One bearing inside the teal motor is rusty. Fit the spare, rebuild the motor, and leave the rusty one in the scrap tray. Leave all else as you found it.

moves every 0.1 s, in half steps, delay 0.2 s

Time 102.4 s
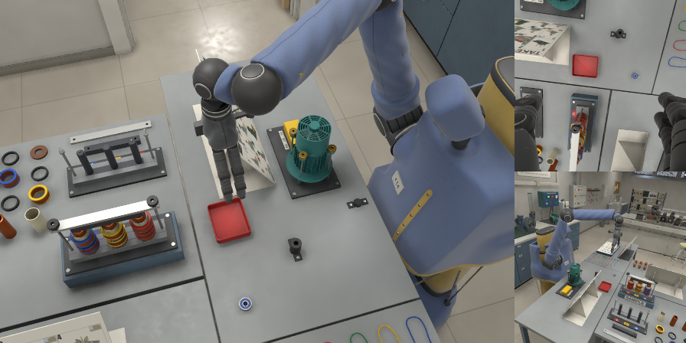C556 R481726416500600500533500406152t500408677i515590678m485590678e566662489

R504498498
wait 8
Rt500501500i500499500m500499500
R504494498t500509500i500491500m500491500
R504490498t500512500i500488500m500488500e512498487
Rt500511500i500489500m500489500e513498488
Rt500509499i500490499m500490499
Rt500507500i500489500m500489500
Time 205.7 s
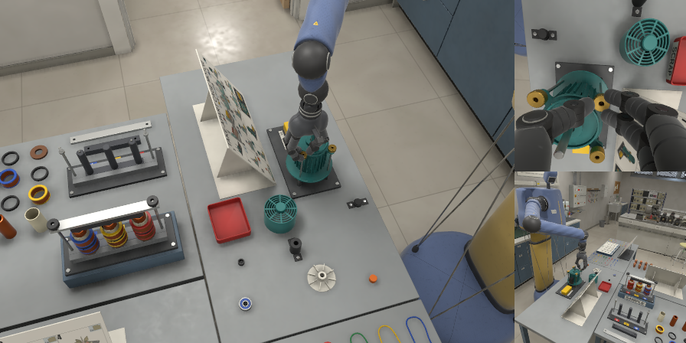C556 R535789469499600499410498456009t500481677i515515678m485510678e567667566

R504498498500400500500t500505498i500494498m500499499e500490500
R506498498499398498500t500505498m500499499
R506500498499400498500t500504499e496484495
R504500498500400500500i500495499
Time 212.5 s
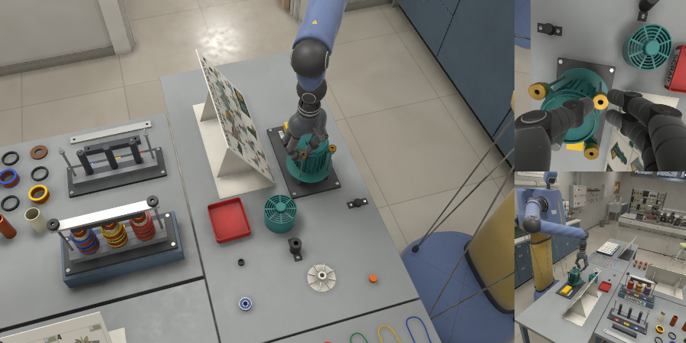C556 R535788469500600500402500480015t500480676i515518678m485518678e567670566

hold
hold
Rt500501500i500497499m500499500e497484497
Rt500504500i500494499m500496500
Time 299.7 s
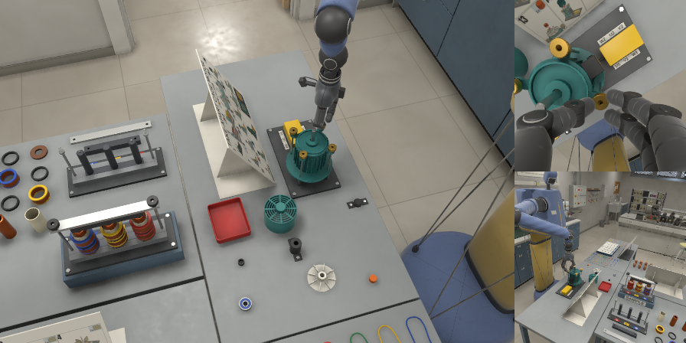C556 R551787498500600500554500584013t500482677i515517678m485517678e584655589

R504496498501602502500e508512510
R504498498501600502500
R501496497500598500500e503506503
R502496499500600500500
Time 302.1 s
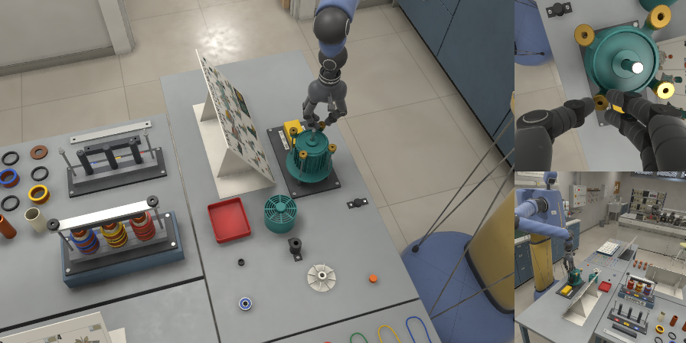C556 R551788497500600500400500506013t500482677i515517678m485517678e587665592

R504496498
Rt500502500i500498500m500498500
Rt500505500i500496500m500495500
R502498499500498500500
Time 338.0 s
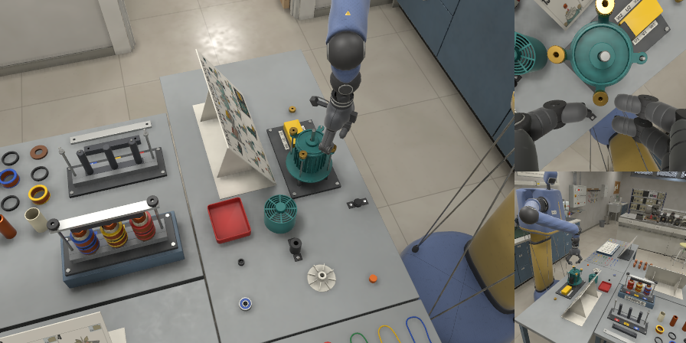C556 R557787474501600503550497587031t500472658i515526660m485526660e568657569

R502512499
R504506498
hold
hold
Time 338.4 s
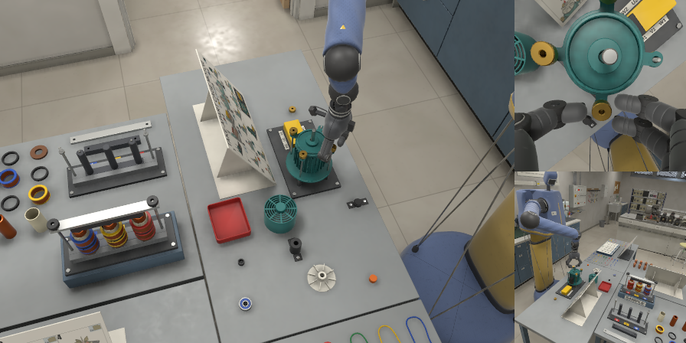C556 R557794474501600502550497587031t500472658i515526660m485526660e568661568

Rt500506500i500496500m500496500
Rt500507500i500495500m500495500
Rm500495500
Ri500495500m500495500
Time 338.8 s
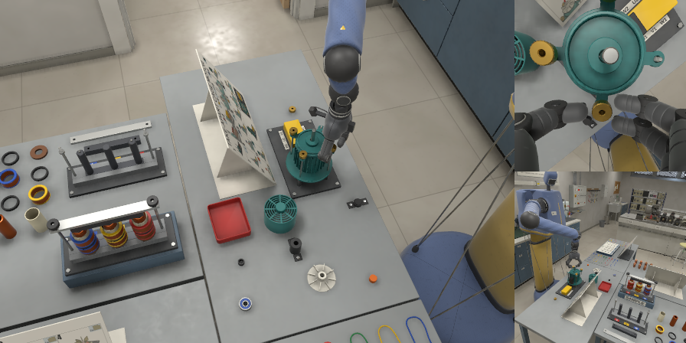C556 R557794474501600502550498587024t500477658i515524660m485523660e568661569

Rt500502500i500495500m500495500
Ri500495500m500495500
Rt500503500i500495500m500495500
Rt500498500i500495500m500499500
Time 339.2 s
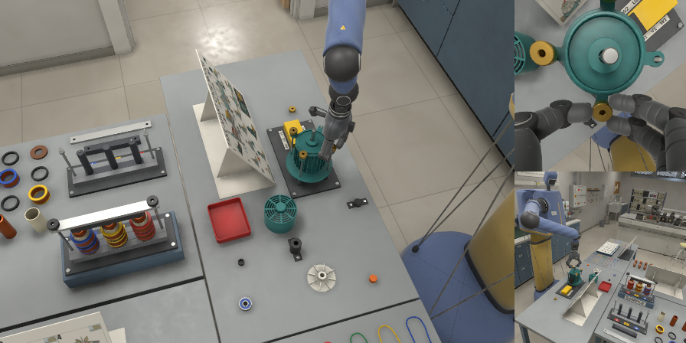C556 R557794474501600502550498587016t500480658i515518660m485518660e568661569

Rt500500499i500500499
Rt500502499i500499499m500498499
Rt500504498m500497498
Rt500503499
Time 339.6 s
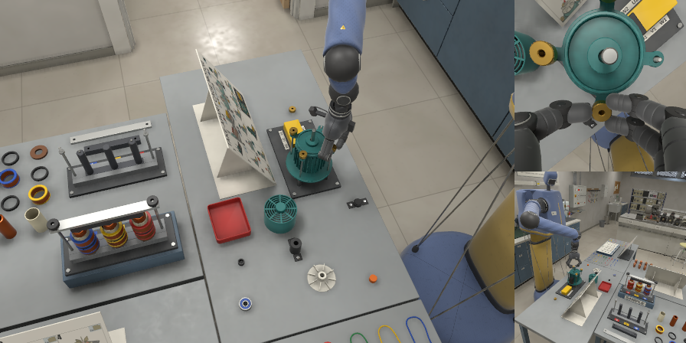C556 R557794474501600502550498587015t500479658i515517660m485517660e568661569

Rt500503499i500497499m500497499
hold
Rt500503499
Rm500497499
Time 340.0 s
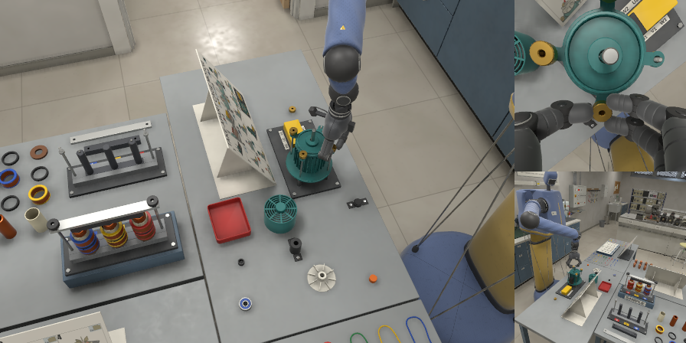C556 R557794474501600502550498587013t500481658i515516660m485516660e568661569

Rt500504499m500496499
Ri500497499
R504490498
R504482498t500504498m500496498
R504472498
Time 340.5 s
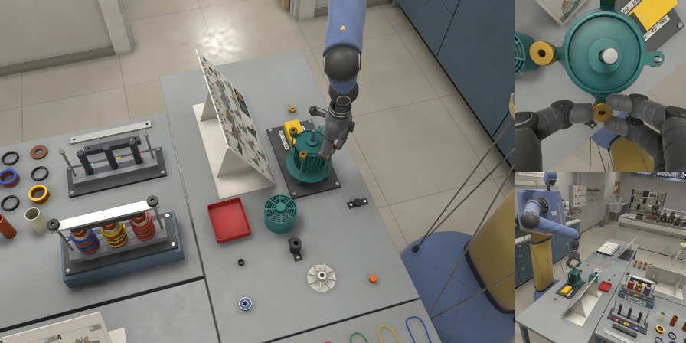C556 R557794474501600502550498587012t500481658i515516660m485516660e568661569

R504468498
R503476497
hold
R501496497i500496498
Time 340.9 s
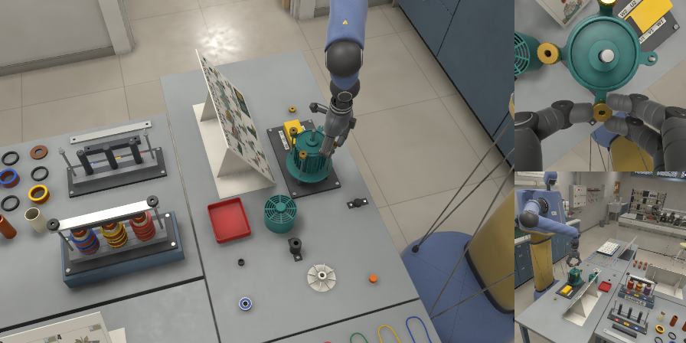C556 R557789474501600502550498587012t500481658i515516660m485516660e569659570

hold
R501494497
R503484492
R508474482500502500500
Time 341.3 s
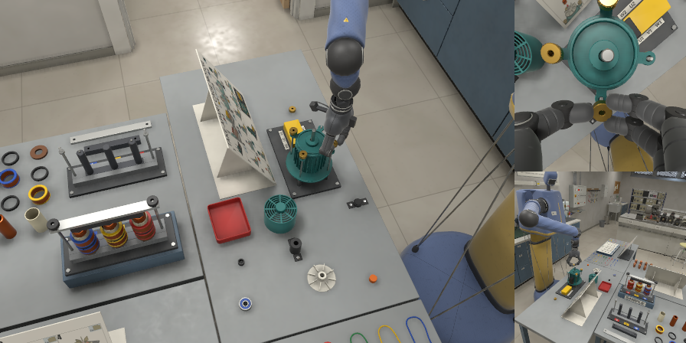C556 R557789474501600502550498587012t500481658i515516660m485516660e568659570

R516484459500508500500
R522506437502514499500e466504447
R527528418502518499500
R530538408500524500500
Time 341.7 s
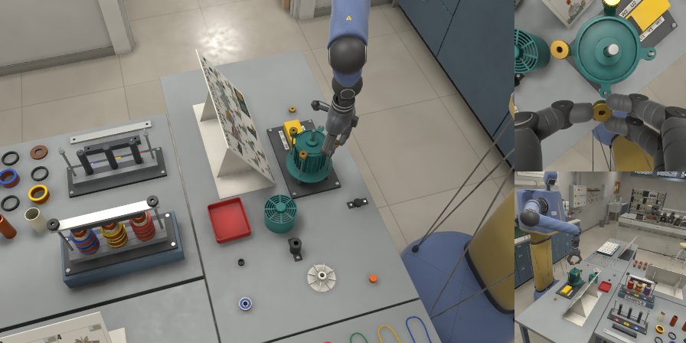C556 R559786469501600502553498585012t500481658i515516660m485516660e564658563

R531546407500528500500
R531550407500530500500e460544408
R531552407498532501500
R530552410499534503500
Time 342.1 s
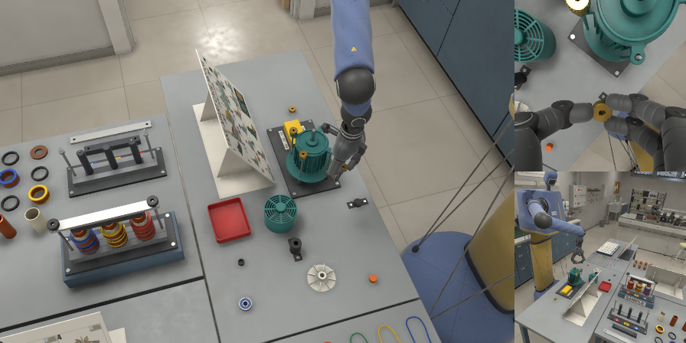C556 R565795450502600503568497574012t500481658i515516660m485516660e554666542

R531556412498534501500
R529558413498534501500
R528558415498532501500e488558412
R530560414501530502500
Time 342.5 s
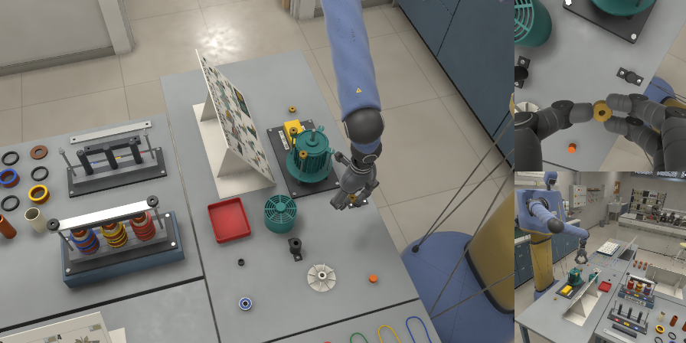C556 R570807431503600502583497555012t500481658i515516660m485516660e549678523

R528562415501528502500
R527566418498526501500
R524564427498522501500
R520560442499516503500
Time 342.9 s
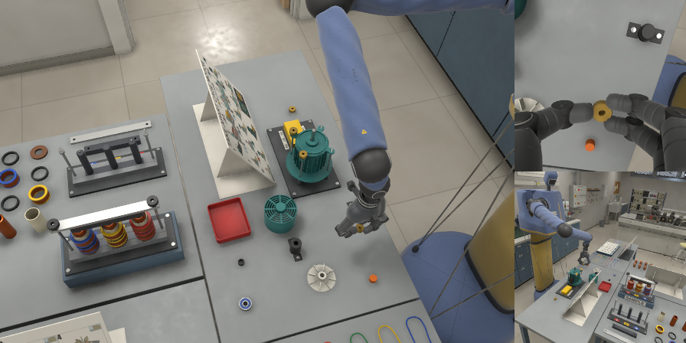C556 R576821413503600502593497536012t500481658i515516660m485516660e548691504

R512548467499510503500
R507538486e506526489
R504528498
R502520499
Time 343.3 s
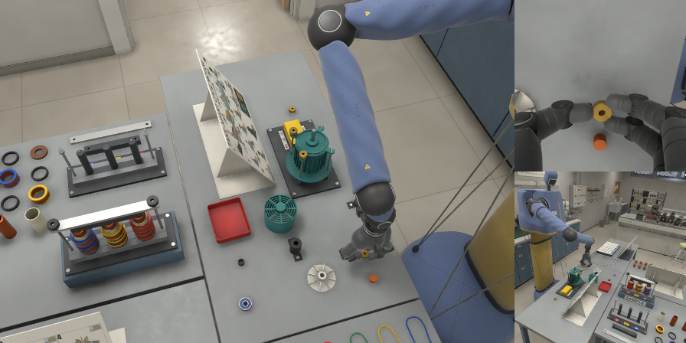C556 R579833403503600501597497525012t500481658i515516660m485516660e550700495

R502510499
hold
hold
Rt500502499i500498499m500498499
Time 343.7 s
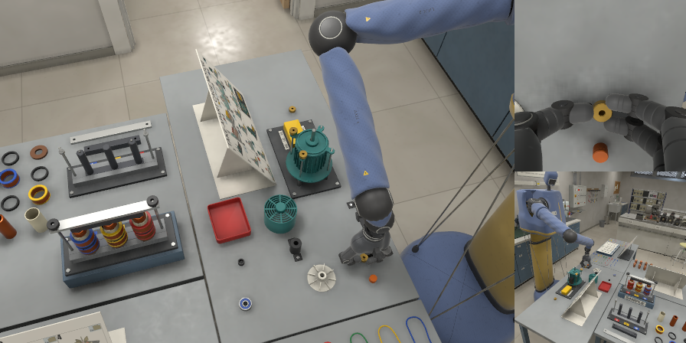C556 R579837403502600501597498526012t500481658i515516660m485515660e550702495

Rt500501500i500499500m500499500
Rt500498500i500502500m500502500
Rt500497500i500503500m500503500
Rt500496500i500504500m500504500
Rt500492500i500509500m500510500
R502498499t500494500m500508500
hold
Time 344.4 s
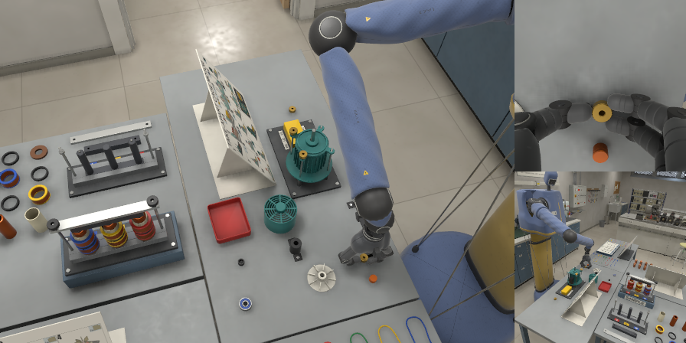C556 R579837403502600501597498526019t500477658i515519660m485519660e550702495

Rt500499500
hold
hold
hold
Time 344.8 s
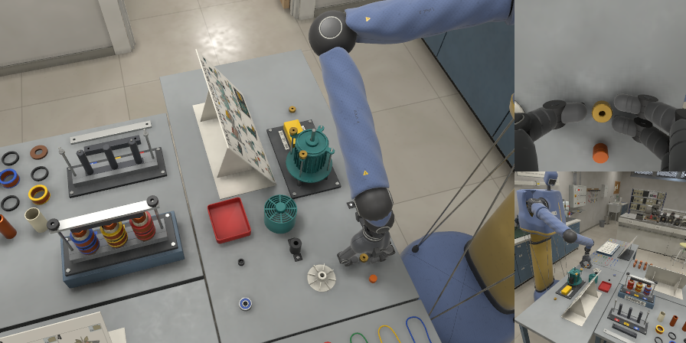C556 R579837403502600501597498526031t500472658i515526660m485526660e550702495

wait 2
R502476499
R499454503500502500500
R490440517500506500500
R478436537500510500500
R465432553500516500500e494448569
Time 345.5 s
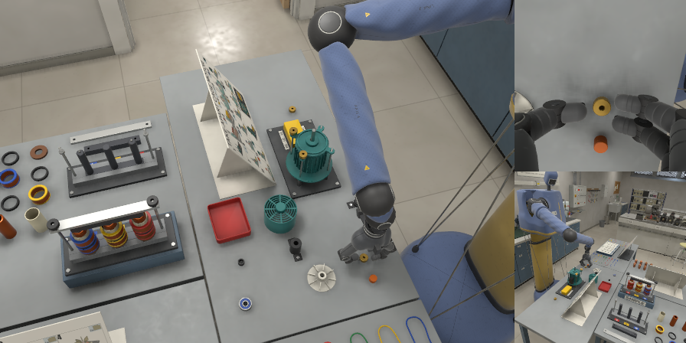C556 R578829405502600500597498524031t500472658i515526660m485526660e549697498

R455428566502522499500
R454428568502524499500
R451428572502526499500
R453434571502528499500
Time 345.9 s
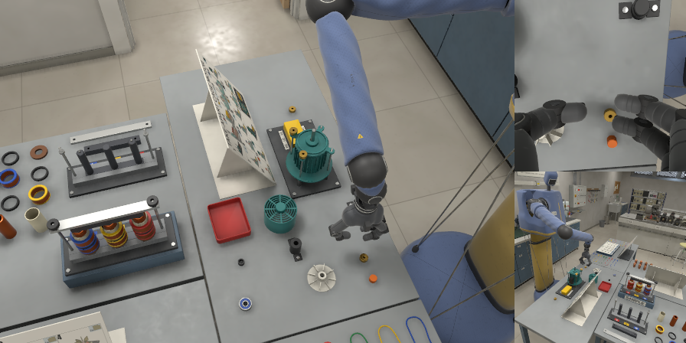C556 R569815418502600500600498510031t500472658i515526660m485526660e549686515

R451434572500530500500e517454590
R452436573500532500500e521454589
R449436577502532499500e525458587
R449440577502530499500e528462584
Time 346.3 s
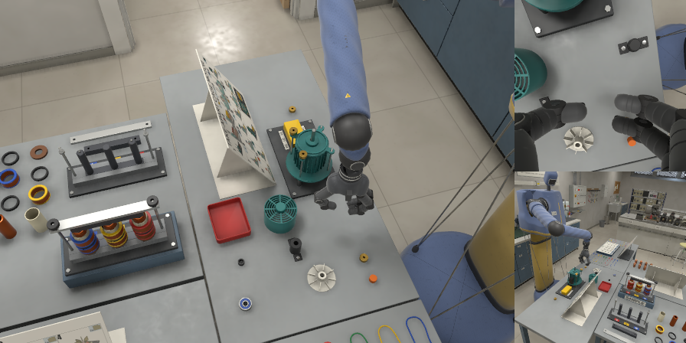C556 R559801433502600499599498488031t500472658i515526660m485526660e552676534

R447440578502530499500e530462585
R449444577500530500500e535466581
R448446579502528499500
R447452578502524499500
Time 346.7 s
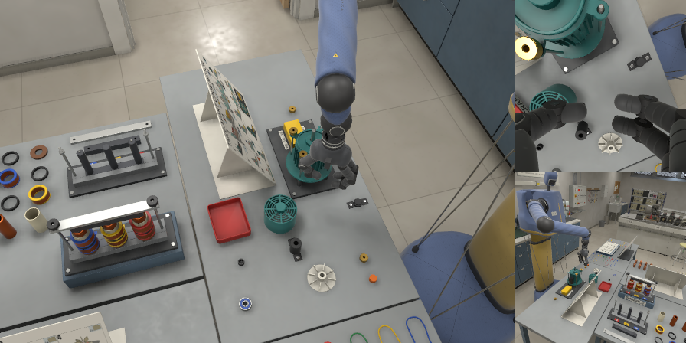C556 R548790450502600499594497466031t500472658i515526660m485526660e558668552

R449470577502520499500
R457486563501514502500
R471508544501510502500
R486534523
